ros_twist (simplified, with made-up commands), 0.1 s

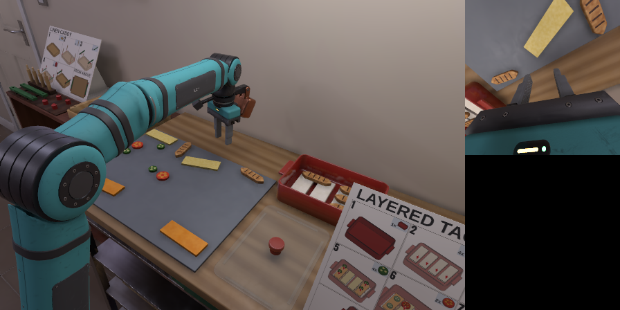R 676 345 102, 1 -1 -100, -7 100 -1, 44. Camera 208 -360 620, 48 67 -57, 82 -56 3

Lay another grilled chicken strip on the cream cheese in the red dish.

twist: {linear: {x: -0.161, y: 0.223, z: -0.027}, angular: {x: 0.00, y: 0.03, z: 0.96}}
gripper: {position: 0.044}
